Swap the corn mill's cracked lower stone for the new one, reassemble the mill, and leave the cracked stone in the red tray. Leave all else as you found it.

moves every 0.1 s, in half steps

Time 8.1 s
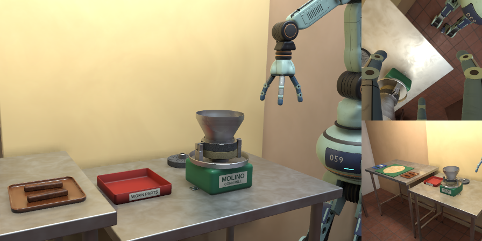C510 R590535589500600500569500427142t500418647i571541647m429541647e664431611

hold
Rt500498499i502501499m498501499
Rt500490495i509505495m491505495
Rt500481488i517510489m483510489
Rt500476483i521512484m479512484
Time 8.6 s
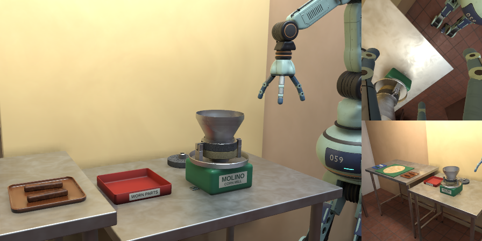C510 R590535589500600500569500427142t500404638i583548640m417548640e664431611

Rt500482485i517510486m483510486
Rt500492491
Rt500498497
hold
Rt500502502i499499501m501499501
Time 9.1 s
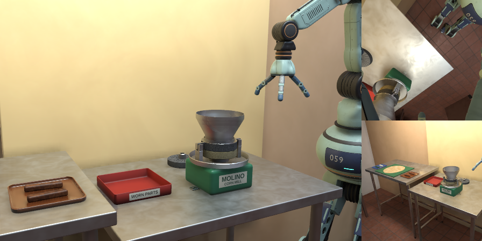C510 R590535589500600500569500427142t500392627i596555629m404555629e664431611

R503498492500502500500t500505505i495497504m505497504
R508494484500506500500
R517488464500514500500i496498503m504498503
R529482444500524500500t500504502
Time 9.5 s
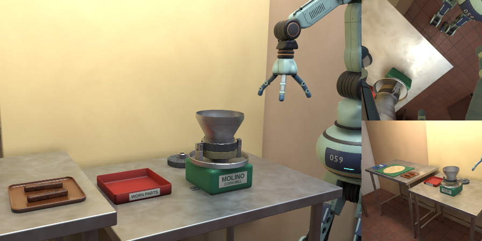C510 R592534585500600500565500424142t500396632i591552632m409552632e665431611

R535478428500528500500t500501500
R538474418500530500500
R539474416500530500500
R542474415498530499500
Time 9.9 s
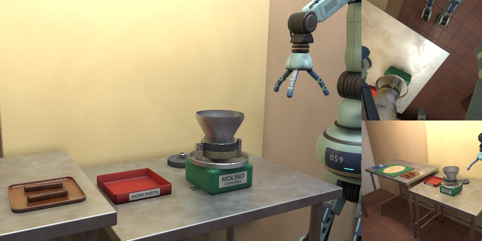C510 R600528568499600501546501411142t500398632i590552633m410552633e667431612

R540474419498530499500
R538476424498530499500
R530480436498524499500
R519488458499516497500
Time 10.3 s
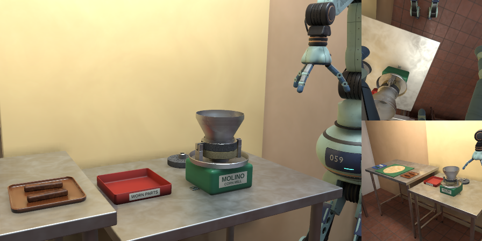C510 R608523552499600501527501404142t500397632i590552633m410552633e666431610

R510494478499508497500
hold
hold
hold
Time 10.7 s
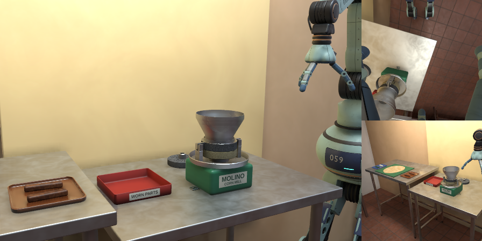C510 R610522550500600500524500403142t500397632i590552633m410552633e665431610

B500501499
B501503497
B501506493
B502509490
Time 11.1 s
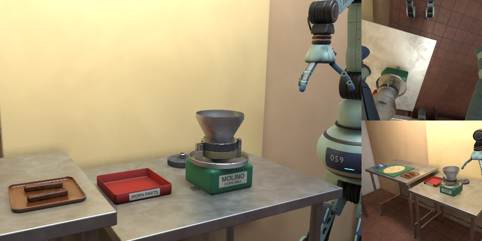C510 R610522549500600500523500403142t500397632i590552633m410552633e666431609

B502512487
B503514483
B504517480
B504520477
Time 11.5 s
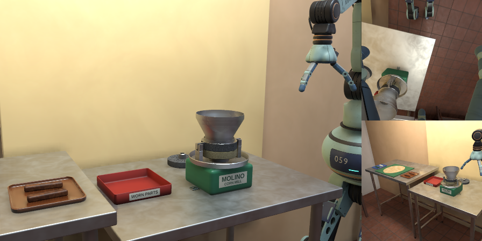C510 R610522547500600500518500402142t500397632i590552633m410552633e669431604

B505523474
B505525472
B506527469
B507529466
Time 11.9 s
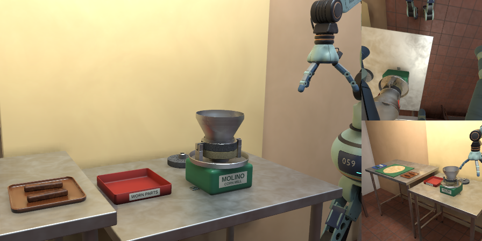C510 R610522543500600500510500400142t500397632i590552633m410552633e673431595

B507531464
B507533462
B508534460
B508535459
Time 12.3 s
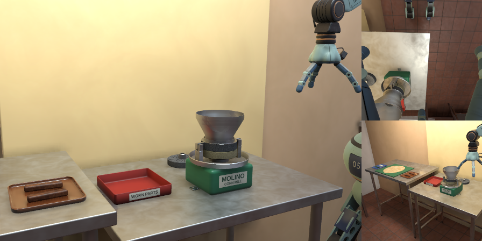C510 R609522538500600500498500400142t500397632i590552633m410552633e678431582

B508536458
B509538456
B509538456
B509540454
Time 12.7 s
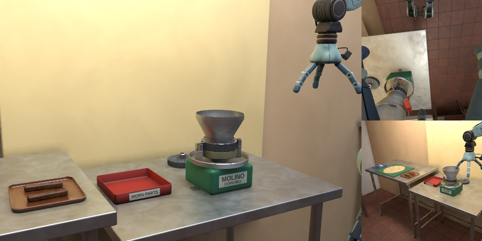C510 R607522533500600500485500401142t500397632i590552633m410552633e681431567

B509540454
B510540454
B510540454
B509539455
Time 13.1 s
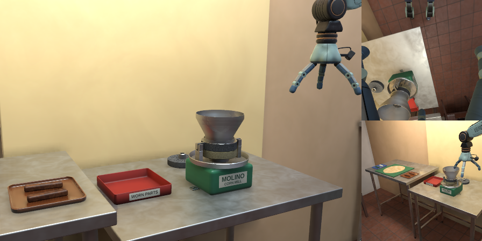C510 R605522527500600500472500404142t500397632i590552633m410552633e683431551

B509538456
B509538456
B508536457
B508535459
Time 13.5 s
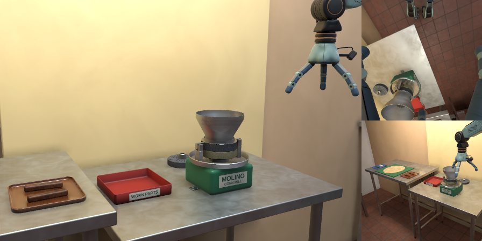C510 R601522522500600500459500409142t500397632i590552633m410552633e682431535

B508535460
B507533463
B507531464
B507528467
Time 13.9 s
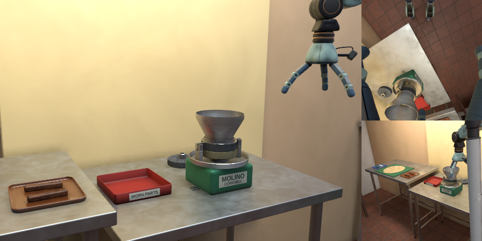C510 R598522518500600500449500414142t500397632i590552633m410552633e680431522

B506527469
B505525472
B505522474
B504520477
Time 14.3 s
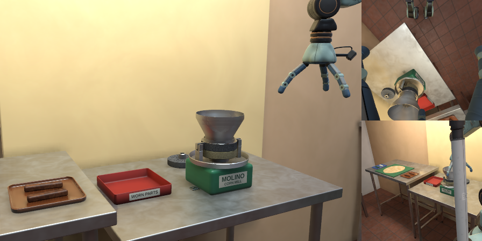C510 R596522515500600500442500418142t500397632i590552633m410552633e677431512

B503517480
B503515483
B503512486
B502509490
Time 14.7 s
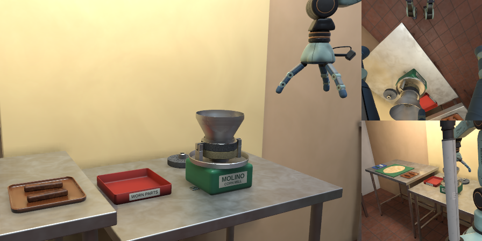C510 R594522513500600500437500422142t500397632i590552633m410552633e675431506

B501506493
hold
B501501498
B502503496
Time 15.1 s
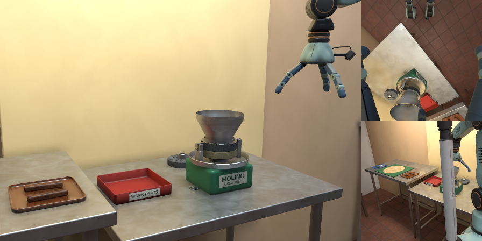C510 R593522513500600500436500423142t500397632i590552633m410552633e675431504

B504507491
B507510487
B510513483
B512516478
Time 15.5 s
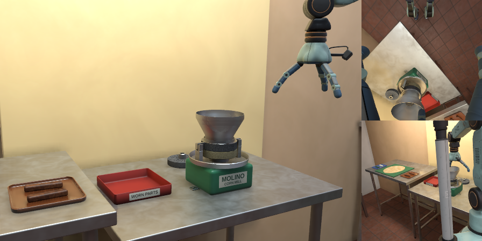C510 R590522513500600500434500425142t500397632i590552633m410552633e671431501

B514519474
B516522471
B518525468
B520527464
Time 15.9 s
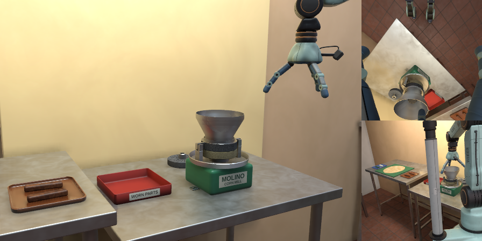C510 R583522513500600500427500431142t500397632i590552633m410552633e663431495

B522529461
R498500499 B524531458
B525533455
B527535453
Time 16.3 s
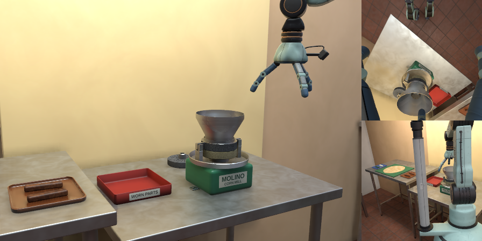C510 R573522515500600500419500441142t500397632i590552633m410552633e649431486

B528536452
B528537451
B528537450
B529537449
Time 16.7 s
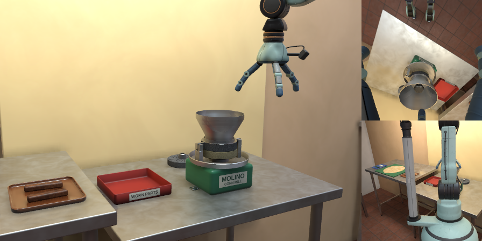C510 R562522518500600500412500452142t500397632i590552633m410552633e632431479

B529537449
B530538448
B529538449
B529538449
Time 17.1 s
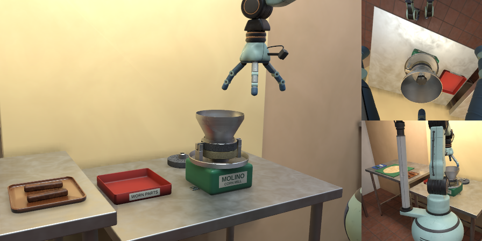C510 R549522524500600500405500468142t500397632i590552633m410552633e613431473

B528536451
B527535452
B526534453
B525533456
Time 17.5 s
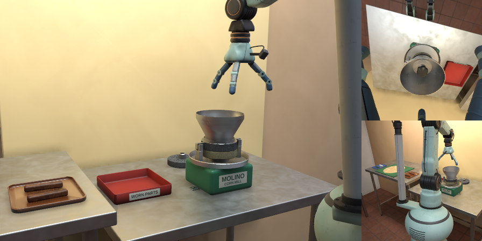C510 R538522530500600500402500482142t500397632i590552633m410552633e595431471

B524531459
B522529461
B520526464
B518524468
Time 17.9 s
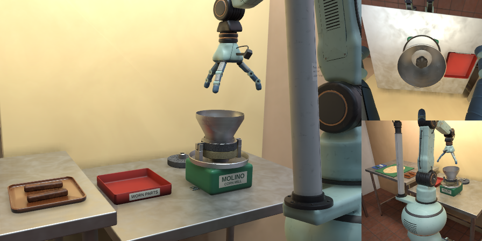C510 R531522537500600500400500494142t500397632i590552633m410552633e580431472

B515521472
B513519475
B512516478
B510513483
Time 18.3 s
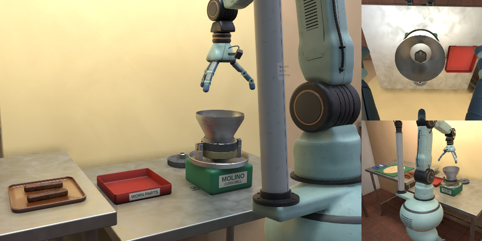C510 R526522542500600500400500502142t500397632i590552633m410552633e570431473

B507509488
B504506492
B502503496
hold
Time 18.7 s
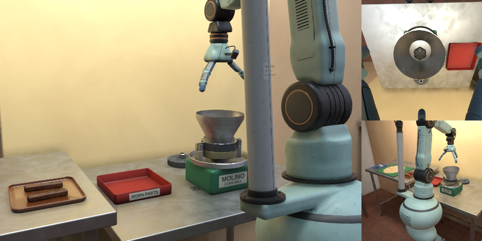C510 R525522543500600500400500504142t500397632i590552633m410552633e567431473

hold
R504512499t500501501
R507528498i498499501m502499501
R510548497t500508505i489494507m511494507
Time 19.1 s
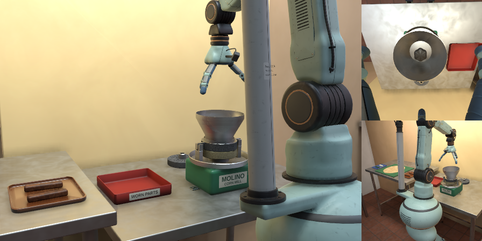C510 R525524543500600500400500504142t500398633i590552633m410552633e567431474

R510562497t500502501i498499501m502499501
R509568499t500509505i490494506m511494506
R504566499t500502502i495497504m505497504
R503550499t500507507i490494508m510494508
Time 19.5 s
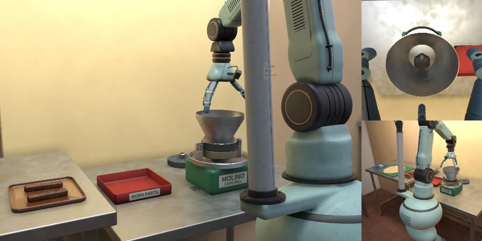C510 R527539543500600500400500504142t500406638i580547639m420546639e564433478

R501532498t500506506i492495506m507496506
R500516500t500510507i490494506m509495506
Rt500512505i498499501m500500499
Rt500511503i500501500m500500499
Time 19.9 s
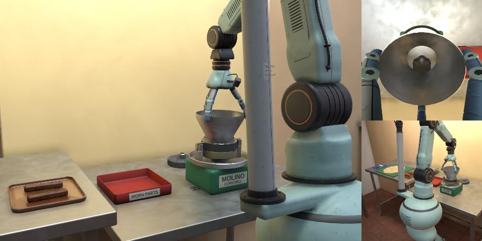C510 R527543543500600500400500504142t500414645i576543644m423544643e563433480

Rt500503500i491495504m511494505
Rt500512504i473483509m530483510
Rt500524506i456474508m546474509
Rt500529506i452474507m549474507
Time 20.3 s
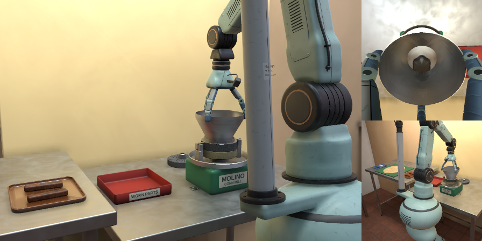C510 R527543543500600500400500504142t500417645i574541644m426541644e563433480

Rm548476506
Rt500529506i454477507m548476507
hold
Rm548476507
hold
R501500498
R501488498
